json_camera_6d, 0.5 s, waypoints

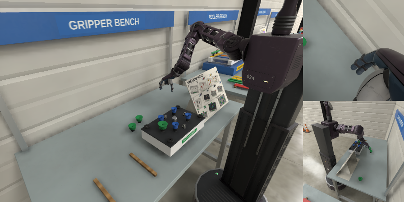R 98 -78 1055, 2 88 47, -85 -23 47, 68, tips 13 -1 105, 20 80 106, 5 80 106, -8 33 55, -18 33 50. Base. Camera 635, -3 -88 -47
{"arm": {"position": [0.098, -0.078, 1.055], "rotation": [-0.520, 0.408, -0.751, -0.854, -0.227, 0.468], "gripper": 0.068, "thumb": [0.013, -0.001, 0.105], "index": [0.020, 0.080, 0.106], "middle": [0.005, 0.080, 0.106], "ring": [-0.008, 0.033, 0.055], "little": [-0.018, 0.033, 0.050]}, "base": [0.000, 0.000, 0.000]}

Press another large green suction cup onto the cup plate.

{"arm": {"position": [0.176, -0.130, 1.159], "rotation": [-0.918, 0.209, -0.337, -0.396, -0.426, 0.813], "gripper": 0.068, "thumb": [0.013, -0.001, 0.105], "index": [0.020, 0.080, 0.106], "middle": [0.005, 0.080, 0.106], "ring": [-0.008, 0.033, 0.056], "little": [-0.018, 0.033, 0.050]}, "base": [0.000, 0.000, 0.000]}
